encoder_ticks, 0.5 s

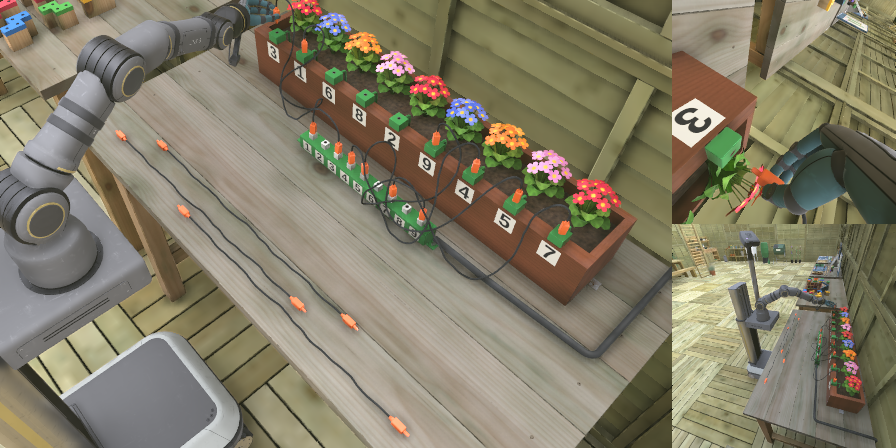R joints -11 54 15 65 -8 -12 -83, 744 235 208, 92 -23 -32, 24 97 1, 9, tips 13 26 104, 17 47 105, 4 47 105. Torso joints 565. Base. Camera 22 -801 1035, 40 45 -79, 75 -66 0
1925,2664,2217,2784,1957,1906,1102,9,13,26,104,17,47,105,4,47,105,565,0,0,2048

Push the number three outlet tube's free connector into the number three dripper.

1923,2660,2215,2789,1960,1904,1102,0,15,37,101,17,38,102,4,44,104,565,0,0,2048
